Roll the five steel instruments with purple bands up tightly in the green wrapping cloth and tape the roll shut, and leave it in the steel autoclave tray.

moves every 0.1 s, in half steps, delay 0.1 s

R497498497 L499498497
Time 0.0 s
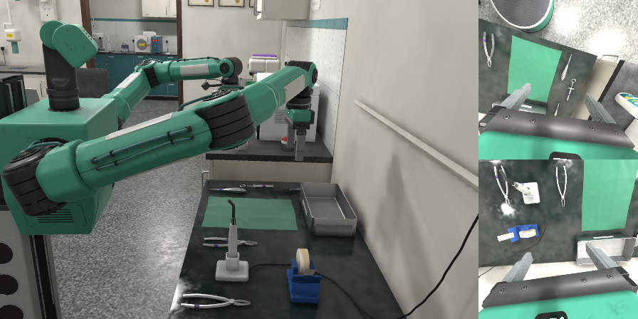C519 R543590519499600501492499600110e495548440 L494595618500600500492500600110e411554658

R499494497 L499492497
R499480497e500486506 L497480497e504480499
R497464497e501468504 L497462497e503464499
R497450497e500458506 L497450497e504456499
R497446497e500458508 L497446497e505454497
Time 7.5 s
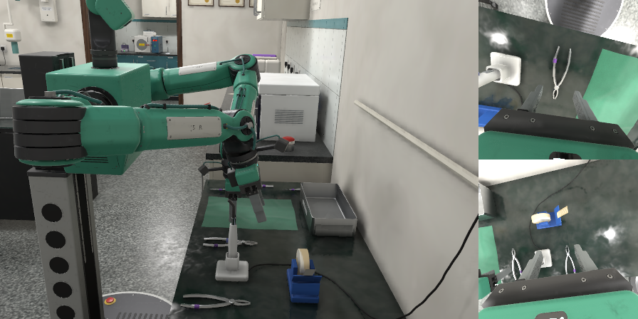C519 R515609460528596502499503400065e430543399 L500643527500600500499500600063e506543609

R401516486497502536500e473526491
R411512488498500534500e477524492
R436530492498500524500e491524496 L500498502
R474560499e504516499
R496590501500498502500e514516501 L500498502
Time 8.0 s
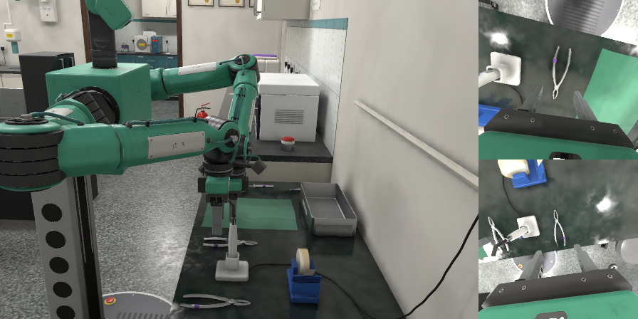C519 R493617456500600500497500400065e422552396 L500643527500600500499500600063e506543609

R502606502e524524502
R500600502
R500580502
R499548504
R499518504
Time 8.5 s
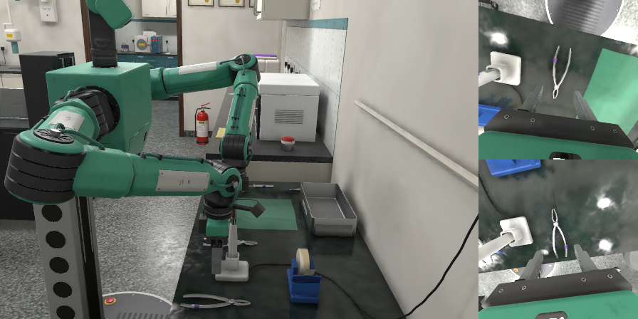C519 R493642456499600500498500400065e428557396 L500643527500600500499500600063e506543609

R498500502
hold
hold
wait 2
R499496504 L497496504
hold
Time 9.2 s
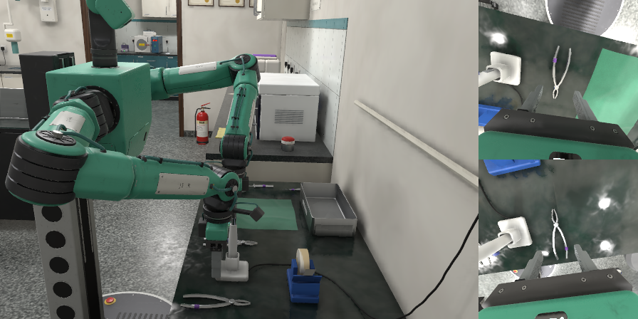C519 R493643456500600500498500400065e428558396 L500643527500600500499500600063e506543609

hold
R498496502 L498504502
L500524502
L500546502
L498564500500502500500
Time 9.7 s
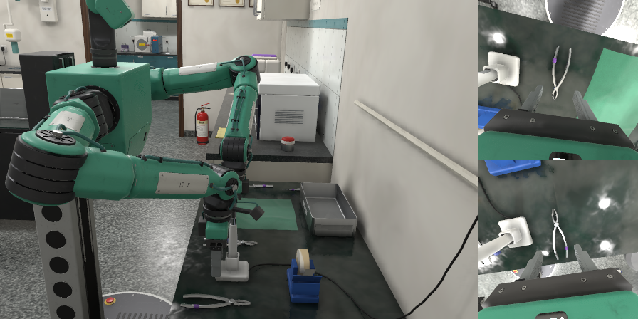C519 R493642456500600500498500400065e428558396 L500646528500600500499500600063e507544609

L498570500
L498564500500502500500
L498554502e501536486
L498540502
L498528502
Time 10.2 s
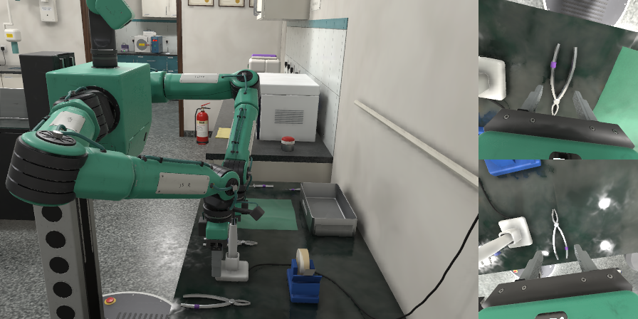C519 R493643456500600500498500400065e428558396 L500663527500600500500500600063e507556605

L498514502
hold
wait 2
L498500502
L498504502
L500506502
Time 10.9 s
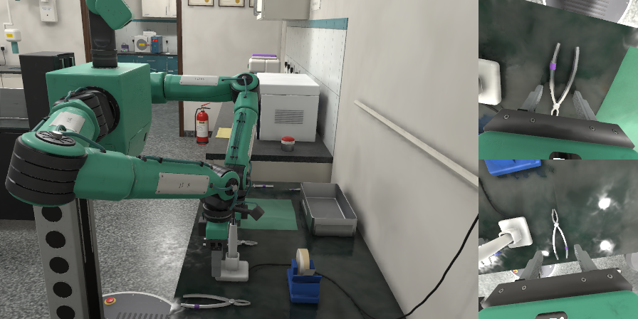C519 R493642456500600500498500400065e428558396 L500666527500600500500500600063e507559604

L500508502
L498508502
L498508502
L498506502
L498498502
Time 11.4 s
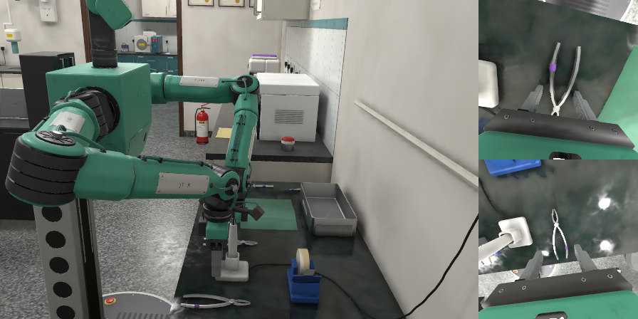C519 R493642456500600500498500400065e428558396 L500668527500600500500500600063e507560604

hold
hold
hold
hold
hold
L500496502
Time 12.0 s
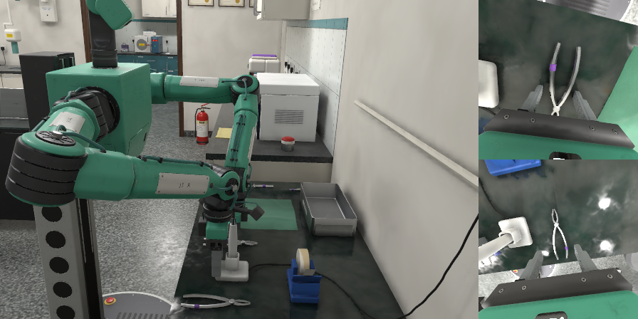C519 R493642456500600500498500400065e428558396 L500668527500600500500500600063e507560604

L500496502500500500460
L500496502500500500460
L498498502500500500460
L498498502500500500463
hold
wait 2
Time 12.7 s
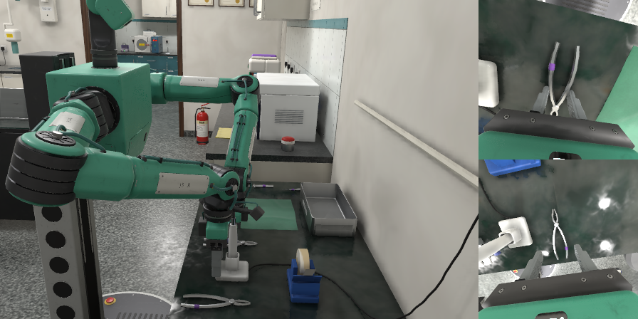C519 R493642456500600500498500400065e428558396 L500668527500600500500500600037e507560604

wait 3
L498488502
L499474504
L502444509500502498500
L508420522498510500500
L520420557500536500500e501442569
L534436592500564502500e499450595
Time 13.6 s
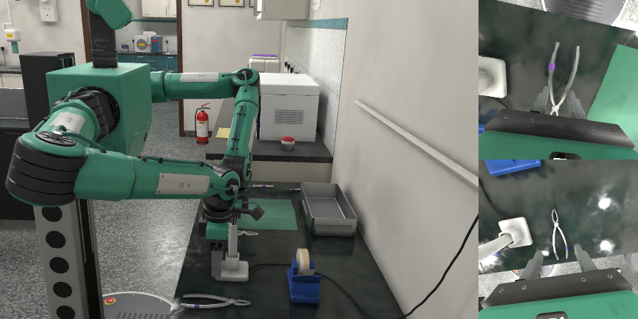C519 R493643456500600500498500400065e428558396 L501657529500600500504500600037e508553608

L543460608500580502500e496472609
L544482612500586500500e492490608
L543492610500588500500e487496601
L541494607500588500500e482498596
L541496607500590500500e477498593
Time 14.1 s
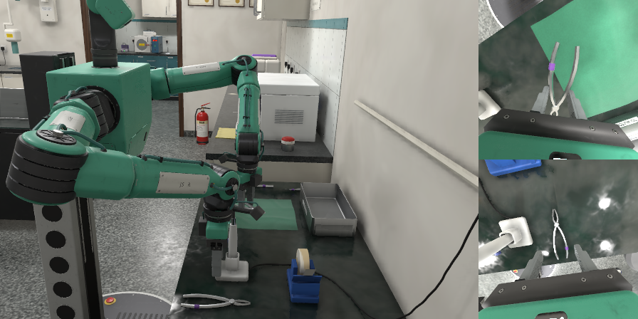C519 R493642456500600500498500400065e428558396 L512648556500600499568500573037e506546637

L541500609500588500500e474504587
L541522607500582500500e476518577
L537548594500570498500e479548567
L523564561500544498500e487566546
L509562528500518500500
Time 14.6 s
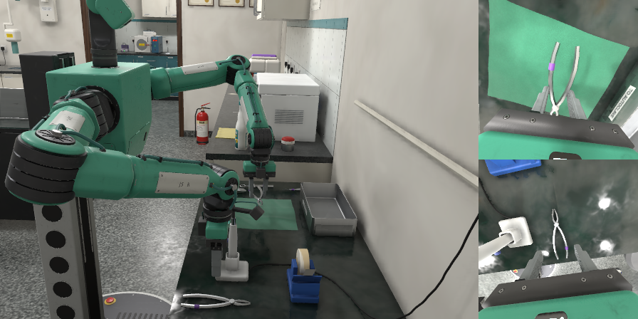C519 R493642456500600500498500400065e428558396 L523653584500600500600500505037e499550660

L501536506
L498510500
L498498500500500498500
hold
L498498502
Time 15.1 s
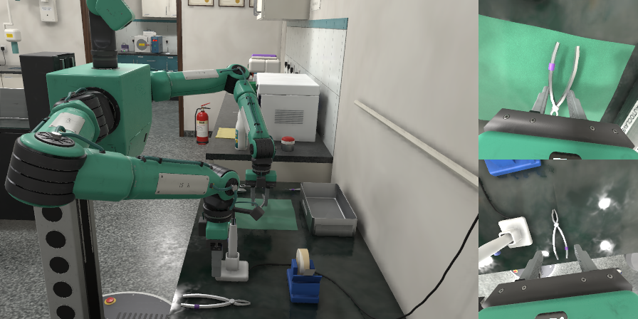C519 R493642456500600500498500400065e427558396 L525662588500600500600500497037e498557662

R500502502 L498500502
R500522500 L502508500
R500546498500502500500 L506518501
R502562498 L504522501
R502568500500502500500 L502520500
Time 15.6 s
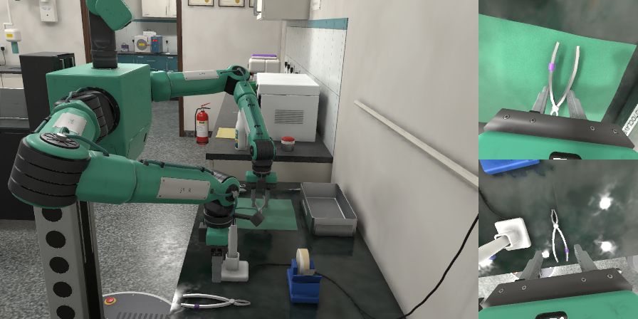C519 R493648456500600500498500400065e429559397 L526664588500600500600500497037e499559661

R500562500 L500512502
R500554500 L498502502500500500510
R500540502 L498498502500500500507
R498526502
R498512502
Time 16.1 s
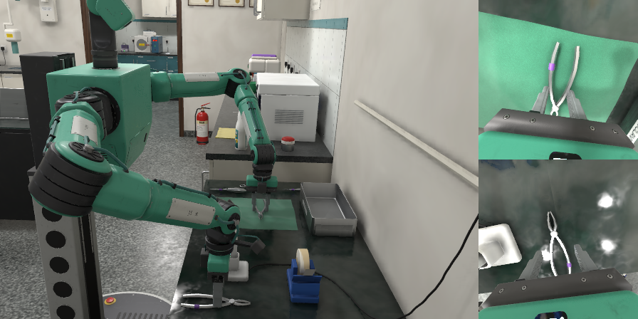C519 R494664455499600500497500400065e436563399 L526668588500600500600500497037e499561661

L498496502
hold
hold
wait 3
R498500502
R498504502
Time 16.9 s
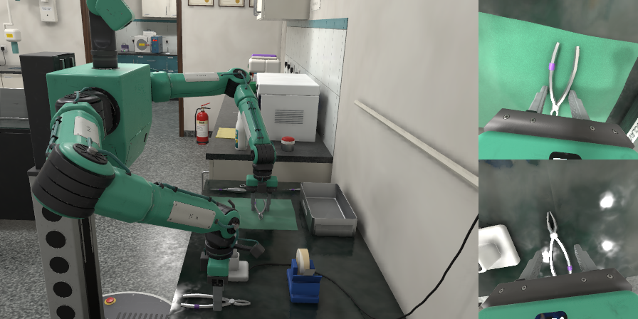C519 R494666456500600500497500400065e437564399 L526667588500600500600500497044e499561661

R500506502
R500506502
R498508502
R498508500
R498506500
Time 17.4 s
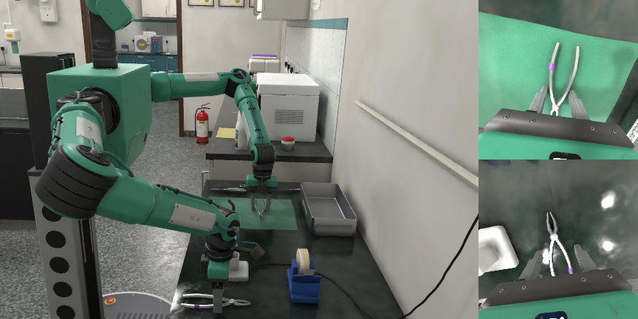C519 R494668456500600500497500400065e437564399 L526667588500600500600500497044e499561661

R498506502
R500506502
R500506502
R498498502
hold
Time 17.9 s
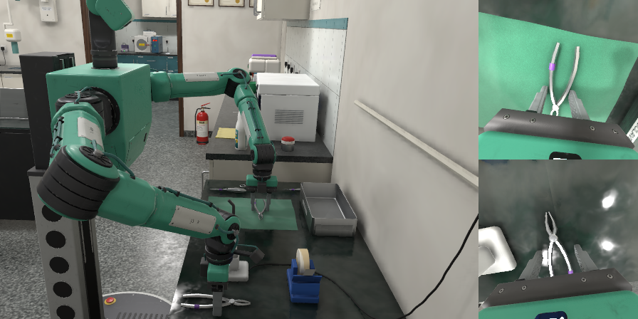C519 R494670455500600499497499400066e438565399 L526667588500600500600500497044e499561661

R500498502
hold
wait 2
R500496502
R500494502500500498460e496506499
R498496502500500498460
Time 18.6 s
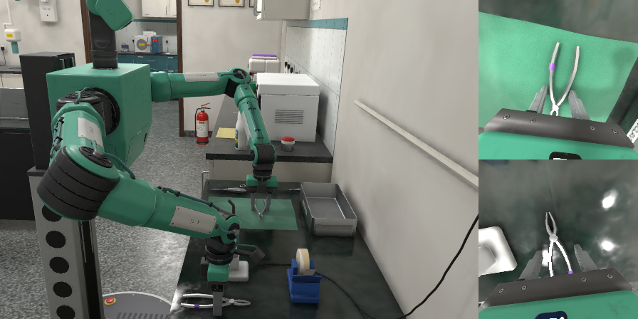C519 R494669456500600500497500400065e438565399 L526667588500600500600500497044e499561661

R496498501500500500460
R498498502500502500463
hold
R500498502500500500500
hold
hold
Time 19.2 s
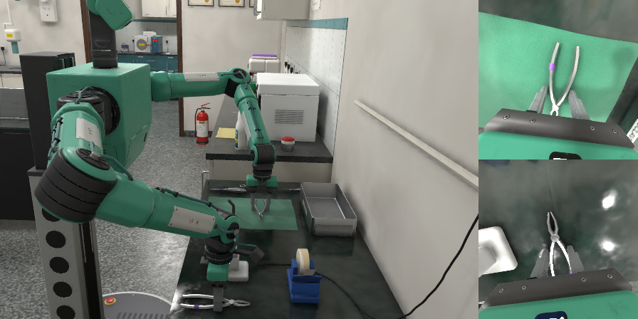C519 R494669456500600500496500400037e437566399 L526667588500600500600500497044e499561661

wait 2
R498488502 L498486502
R498474502 L498470502
R493444507 L498456502
R485420517 L501448504
R463418546498504500500 L512434514500494500500
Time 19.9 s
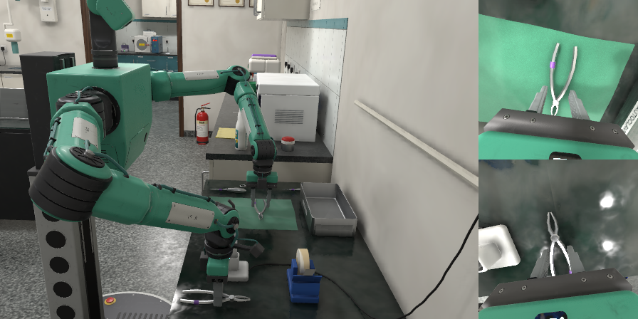C519 R494663456500600500496500400037e434564398 L526662588500600500600500497044e498558662

R439432574498512502500 L525426529500482500500e483462525
R426458594500522502500 L551440552500456500500e480468529
R418482603500530502500e552500516 L572462572500430500500e480482531
R417494609500536502500e578506527 L579480578500414500500e485498526
R424496612500538502500e602514541 L576490575500410500500e491504517
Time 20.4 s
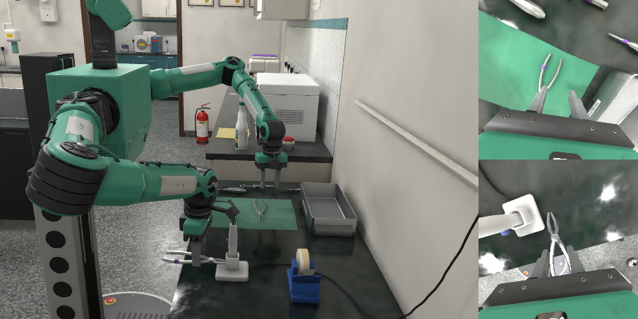C519 R478649476501600499481500402037e436563399 L536647598500600500596500528044e493550670

R450498617500542500500e630522565 L570494572502412500500e494506511
R479498622500544500500e650528591 L568492570502412498500e499504504
R520496622500546500500e643528606 L570494572500410498500e502510502
R553496618500548500500e622524610 L574494575500412498500e505510495
R573496613500550500500e600518608 L577492577500418498500
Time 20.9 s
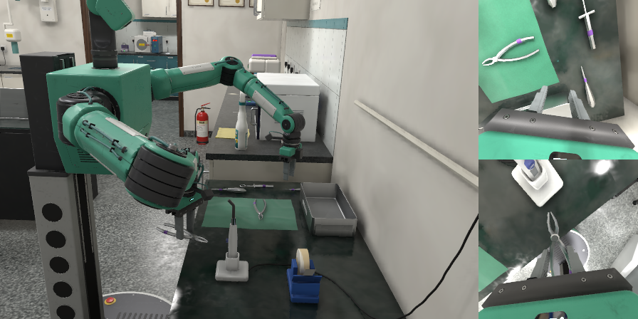C519 R469649508500600499445500417037e470569419 L556645618499600500543500590044e492551673

R577496610500550498500e583518603 L578490575502428498500
R580496606500550498500e569516602 L563492565502456500500
R580496606500550498500e559516600 L546494547500482500500
R582496607500548498500e551514601 L526494525500496498500
R580496608500546498500e544514604
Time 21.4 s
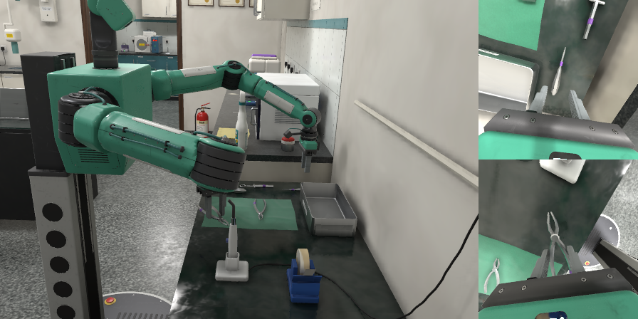C519 R490648538500600499413499451037e492573448 L574643636499600499491500600044e494554670

R582496607501544496500e536514602
R582496607503540496500e529512605
R582496607502538498500e523510606
R582500605500534498500e516514611
R578520598501526496500e508520609
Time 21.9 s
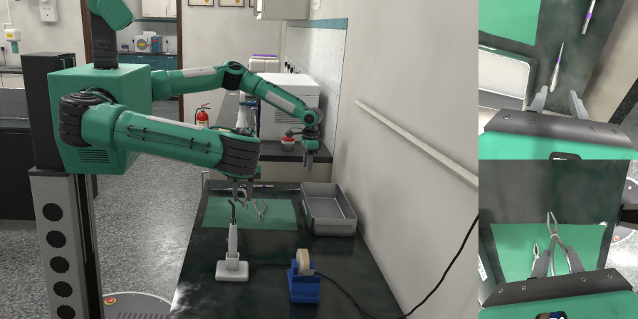C519 R511648568499600499401499488037e502576477 L575643637500600500491500600044e494554669

R568540584503516496500e500528598
R543556551503508496500
R521558520
R508538499500500498500
hold
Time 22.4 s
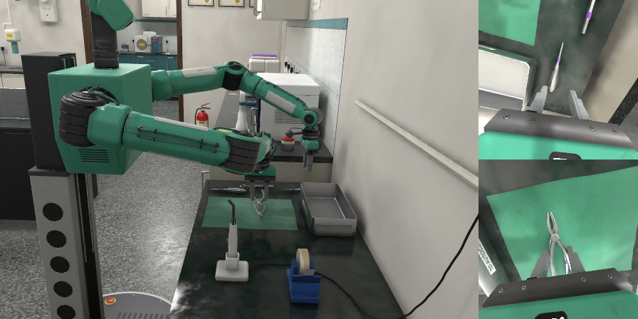C519 R524659587500600500400500503037e502584499 L576643637500600500492500600044e494554669

R501500496
hold
hold
hold
R499496496
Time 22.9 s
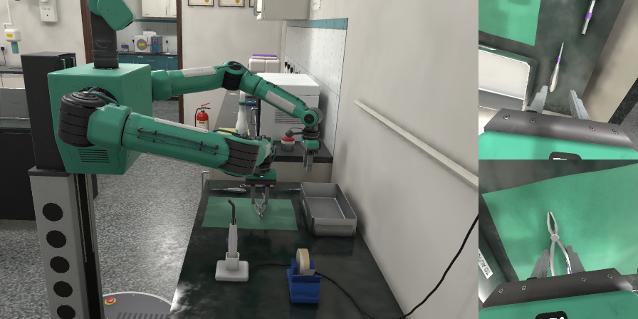C519 R525661587500600499400500502037e501585499 L575643637500600500492500600044e494554669

R497496493 L497496495
R497498493
hold
hold
R498498500 L500500498
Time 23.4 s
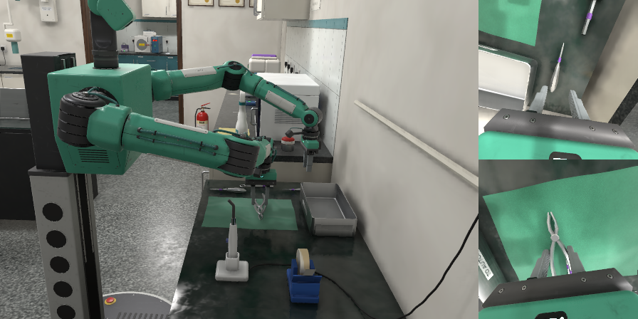C519 R525661586500600499400500502037e501585498 L575643637500600500492500600044e494554669

R500508498 L512518492500504500500
R502518498 L523540486500506500500
R502522498 L531558485500508498500
R500518498 L531566487500508498500
R498510500 L520562490
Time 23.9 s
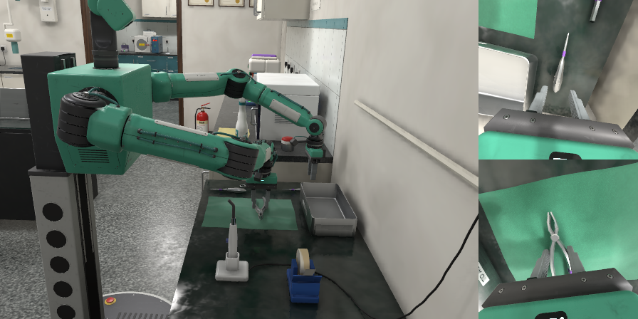C519 R526666586500600499400500502037e501587499 L581653635500600500496500600044e498561663

R498502500500500500510 L509554494
R498498498500500500507 L503542496
L500530498e507524475
R498498498 L498518498
L498508498
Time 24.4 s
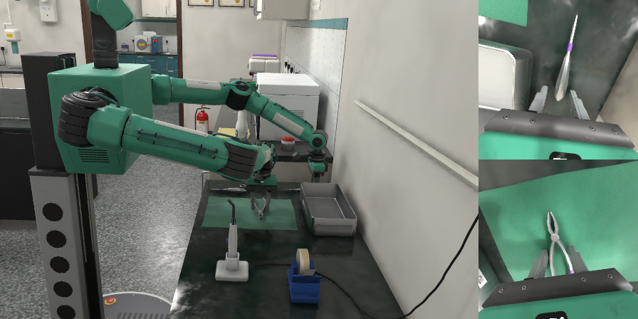C519 R526667586500600499400500502044e501588499 L584666634500600500497500600044e501572656

hold
hold
L496496499500500500460
L496496499500500500460
L496498499502500500460
L498498498502500500477
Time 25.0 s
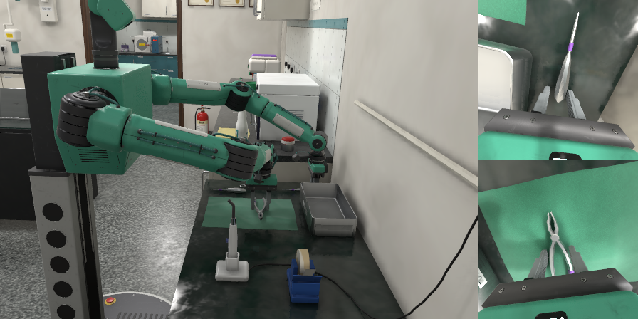C519 R526667586500600499400500502044e500588499 L584667634500600500497500600024e501573655

hold
hold
L496498499
hold
hold
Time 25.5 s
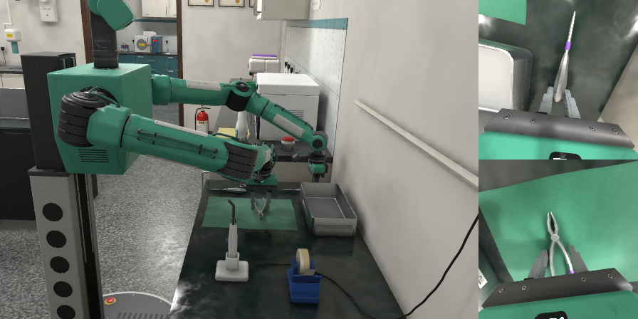C519 R526667586500600499400500502044e500588499 L584667634500600500497500600021e501573655

L496498499500500500500
hold
R498498500
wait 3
R496484499 L496488497
R496470499 L496474497
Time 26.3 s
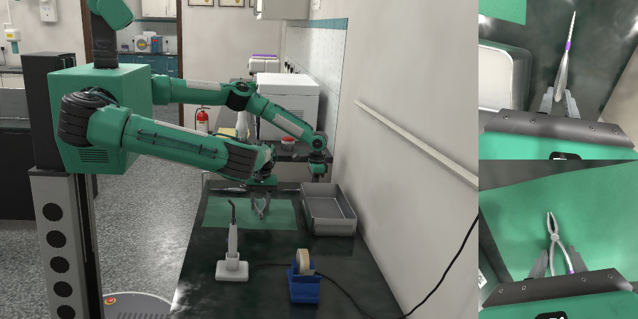C519 R526667586500600499400500502044e500588500 L584667634500600500497500600021e501573655

R498456498e507474497 L498442500
R495448495 L498414500500502500500
R477432480 L498388498500508500500e495442517
R455426459 L495374495500514500500e493432515
R428442430 L483370481500526500500e488432518
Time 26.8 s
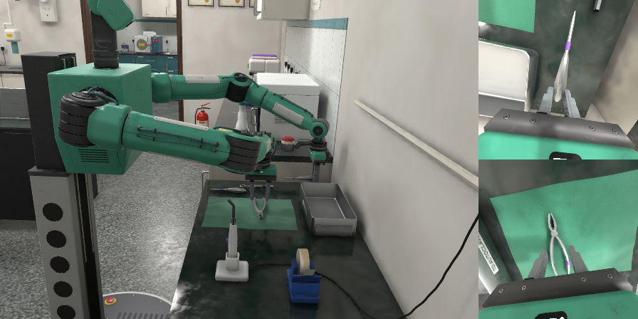C519 R524655585500600500400500502044e502581496 L584651634500600500500500600021e500562660

R405468409500500500495 L466386465500536502500e484440519
R397484400 L442422438500542502500e485450517
R393490397500500502495 L420458416500544502500e485462516
R393494397 L408484406500548502500e490476510
R393494397497500504497 L404494403500552502500e495486503
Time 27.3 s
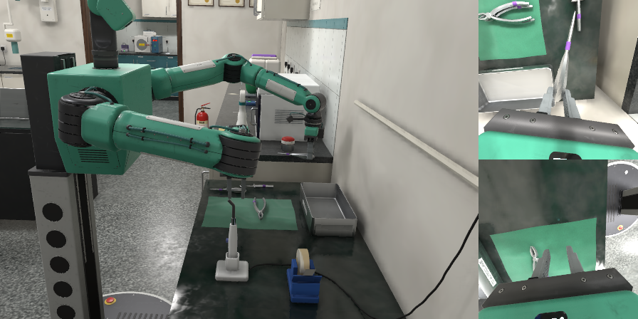C519 R501645562501600500400501502034e500575470 L572626621500600500532500595021e494545667

R395494399 L404500401500554502500e501488492
R400494404500502502500 L406500401500554502500e508488481
R415494421 L406498401498554502500e511490476
R436496441 L406498401498554502500e514492470
R463498467 L406500403500554502500e517492462
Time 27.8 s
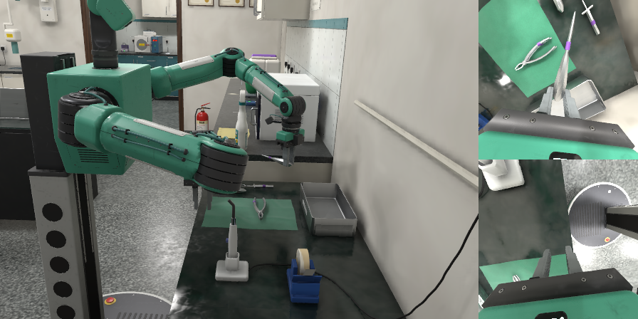C519 R475644537501600500400501503031e492575447 L548625595500600500574500568021e494540665

R486500487 L406500403500552500500e521496453
R496500499 L406504403500550500500e524500446
L409514408500548502500e526504438
L425546423498544502500e528524438
L443582445498538502500e528550446
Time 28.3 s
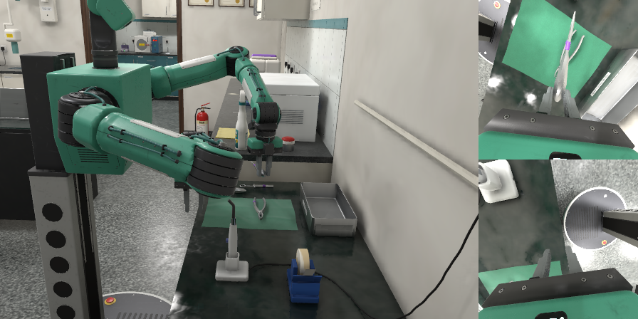C519 R471644533500600500400500503031e490575444 L524627569500600501597500526021e499538652

L469606472500530500500e526566458
L487614492500520500500e519572473
L496598501498510500500e512560480
L499572504
L498536502
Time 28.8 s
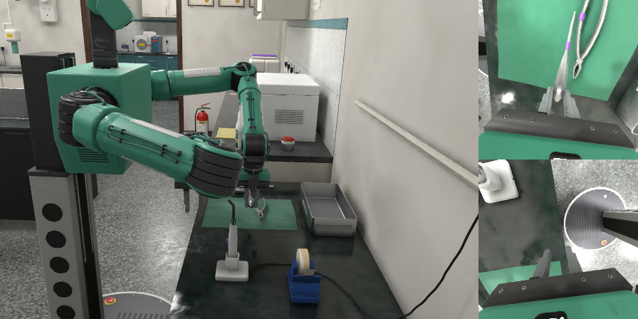C519 R471644533500600500400500503031e490575444 L516653561499600500600501502021e505554642

hold
hold
hold
L500498500
hold
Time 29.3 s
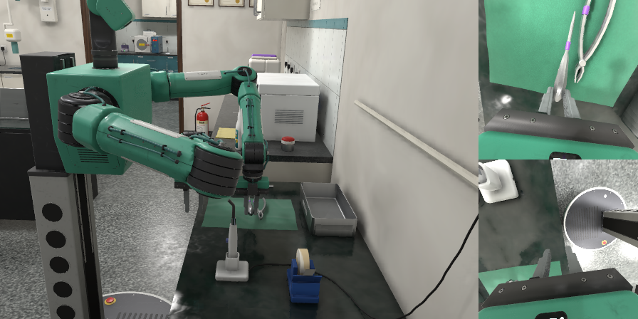C519 R471644533500600500400500503031e490575444 L516658561500600500600500502021e506557641

hold
R500500502
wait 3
L500510500
L502522500
L504528501
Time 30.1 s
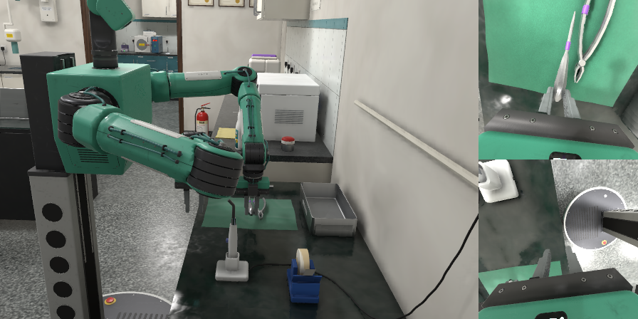C519 R471644533500600500400500503031e490575444 L516659561500600500600500502021e506557641

L506528501
L508524501
L508516499
L506508501
L500502500500500500510
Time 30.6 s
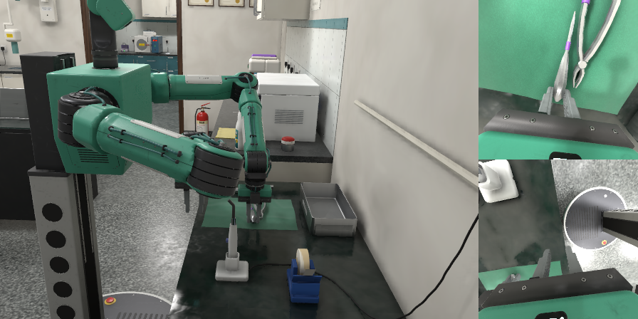C519 R471644533500600500400500503031e490575444 L519666561500600500600500502021e506562640

L498498502500500500507
hold
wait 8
L500500502
hold
hold
